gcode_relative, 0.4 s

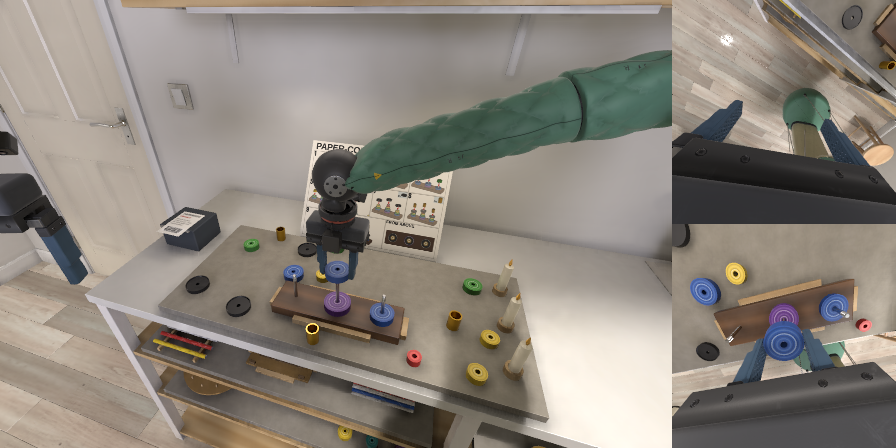R 635 -23 153, 0 0 -100, -34 -94 0, 50. L 447 364 326, 0 0 -100, 0 -100 0, 110. Camera 149 0 585, 83 -3 -55, -4 -100 0

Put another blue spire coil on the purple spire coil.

T1 G91 G1 X-0.3 Y0.1 Z-11.0 A0.0 B0.0 C0.0 S40.7
T2 G91 G1 X0.0 Y0.1 Z0.0
